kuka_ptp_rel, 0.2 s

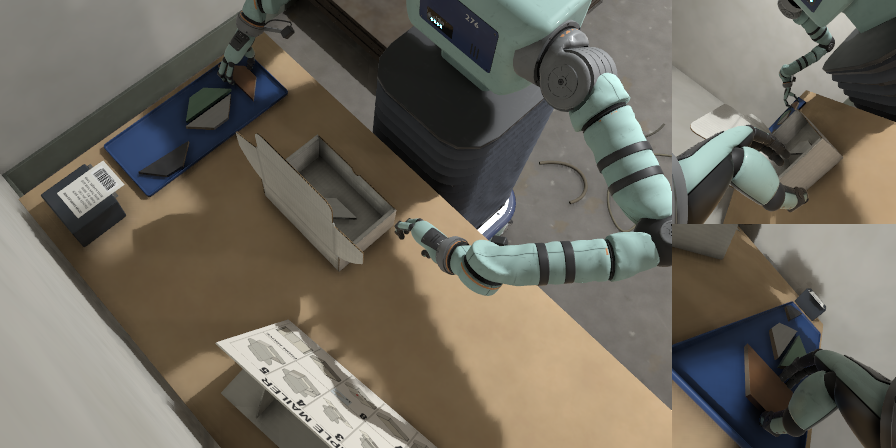R joints -15 29 15 126 57 -82 26, 344 -384 817, 3 0 -100, 100 1 3, 40, tips 13 13 104, 18 66 105, 3 66 105. L joints 37 81 -40 114 141 -59 -48, 394 218 953, 2 -25 -97, -8 96 -26, 40, tips 12 -13 105, 17 -66 105, 3 -65 105. Torso joints 258. Base. Camera 853 487 2194, -28 -29 -92, -74 67 1

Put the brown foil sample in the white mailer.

R: PTP_REL {A1 0.99, A2 1.98, A3 1.01, A4 2.72, A5 3.21, A6 -4.36, A7 3.68}
R: GRIP(26.0)
L: PTP_REL {A1 0.01, A2 0.04, A3 0.03, A4 0.00, A5 0.05, A6 -0.02, A7 -0.01}
L: GRIP(40.1)
